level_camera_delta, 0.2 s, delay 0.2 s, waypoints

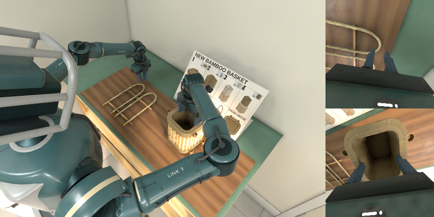R 111 712 527, 1 100 1, 64 0 -77, 88. L -123 822 887, 1 100 0, 71 0 70, 27. Base. Camera 901, 0 78 63, 100 0 0

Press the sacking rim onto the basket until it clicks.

R500489500501499500505 L500500500500499501500 B500500500
